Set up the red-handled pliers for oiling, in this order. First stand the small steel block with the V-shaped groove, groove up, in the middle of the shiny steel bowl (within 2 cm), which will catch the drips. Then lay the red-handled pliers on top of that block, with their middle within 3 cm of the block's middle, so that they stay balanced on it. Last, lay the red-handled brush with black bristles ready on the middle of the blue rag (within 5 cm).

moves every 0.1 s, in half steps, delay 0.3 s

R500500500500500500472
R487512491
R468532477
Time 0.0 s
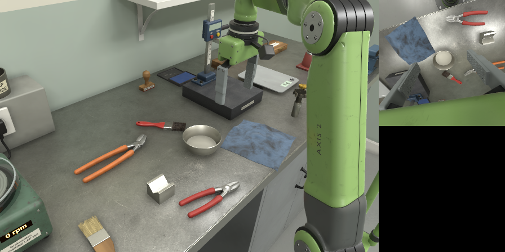C536 R531592416500600500431500428104

R448550465500502500500
R438560458
R431564453500502500500
R428566452500502500500
R428568452
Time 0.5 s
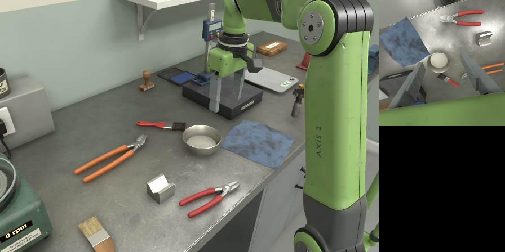C536 R524599412500600500430500428076

R431566453500502502500
R431566453500504502500
R430566451
R431566453498502500500
R431568453498502500500
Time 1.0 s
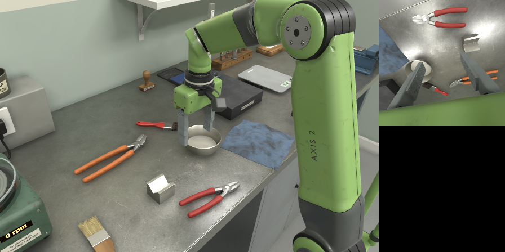C536 R506616400500600500429500430076

R440562459
R451554467
R468536479
R485518489
hold
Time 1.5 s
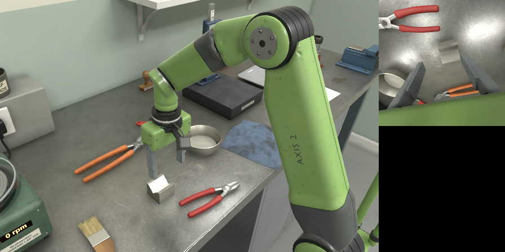C536 R490632388501600500428500431076

hold
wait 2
R500526502
R500552502
R500562500
R500548500
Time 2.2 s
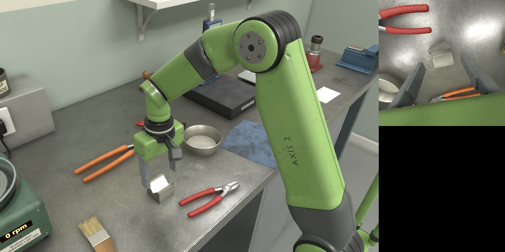C536 R487636386500600500428500431076

R500532500
R500518500500500500460
R500508500500500500460
R500504500500500500460
R500502500500500502460
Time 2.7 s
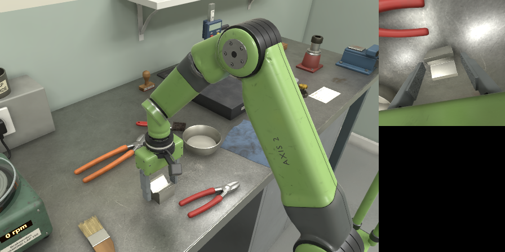C536 R487647387500600500428500431076

R500502500500500500460
R500500500502500500460
R500500500500500500490
R500500500500500500490
R500500500500500500490
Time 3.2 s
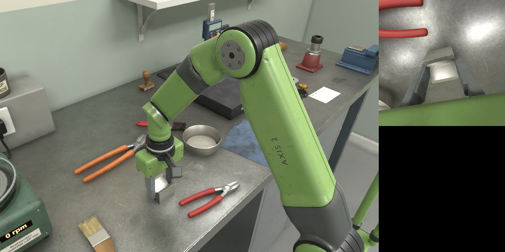C536 R487649386500600500428500431050

hold
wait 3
R500476502
R503452505500504500500
R507434519502520500500
R516430531500536500500
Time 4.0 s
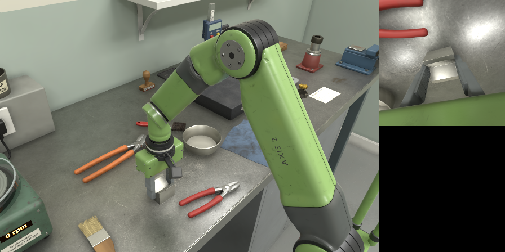C536 R487649386500600500428500431050

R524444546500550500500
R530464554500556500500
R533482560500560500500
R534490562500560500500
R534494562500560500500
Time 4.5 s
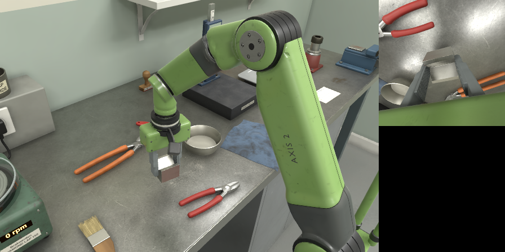C536 R490635393500600500412500453050

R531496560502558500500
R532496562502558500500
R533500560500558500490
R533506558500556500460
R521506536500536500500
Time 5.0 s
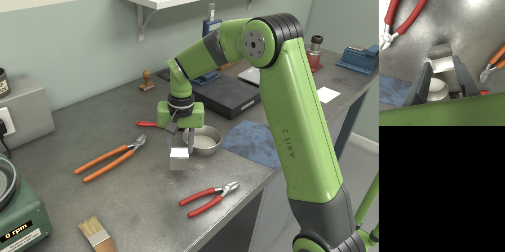C536 R499633409500600500400500503040

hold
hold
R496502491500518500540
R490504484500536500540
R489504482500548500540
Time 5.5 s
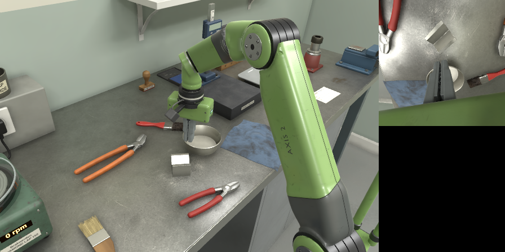C536 R504634418500600500406500534000

R493502487500552500540
R493502489500556500540
R493502489500556500536
R493502489500556500500
R494502491500556500500
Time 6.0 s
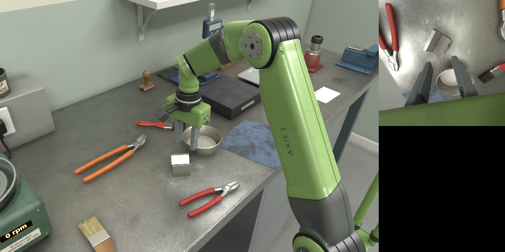C536 R502634415500600500423500564047

R494502491500556500500
R493502489500554498500
R492502485500550498500
R489502482500546500500
R493502487500528500500
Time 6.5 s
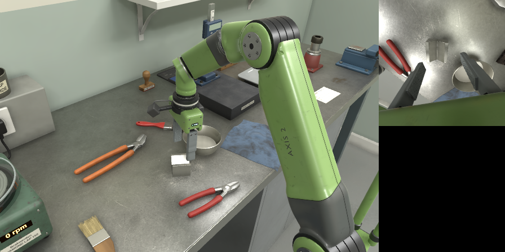C536 R500635412500600500462500592076

R497502495500512500500
hold
hold
hold
R500522500
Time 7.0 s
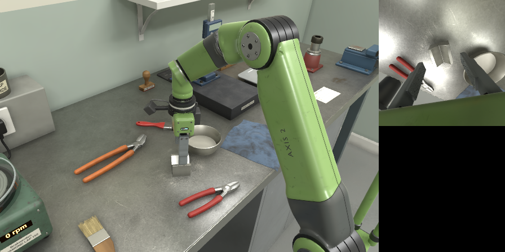C536 R499635410500600500487500599076

R502544500
R501552498
R500542500
R500528500
R500516500500498500460
R500508500500498500460
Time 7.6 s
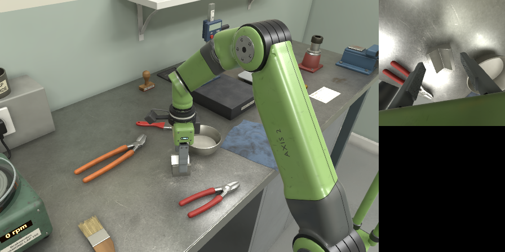C536 R499643409500600500487500599076

R500504500500500500460
R500502500500500500460
R500500500500500500460
R500500500500500500490
R500500500500500500490
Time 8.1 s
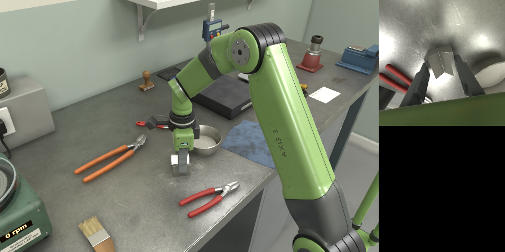C536 R499647409500600500487500599050

R500500500500500500490
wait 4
R500474500
R501446504500502500500
R511424526502514501500
R526424547500528502500
R538446569500544500500
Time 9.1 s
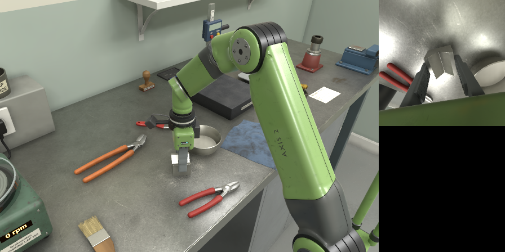C536 R499644409500600499487501599050

R542472580500556500500
R546494585502564500500
R545500584502564500500
R541510572500552500500
R533516560500540500500
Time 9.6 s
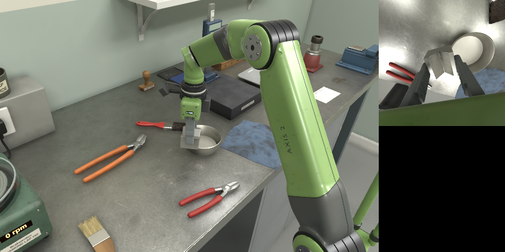C536 R507632424500600499520501598050

R519512536502522500500
hold
R500496502
R500496498
hold
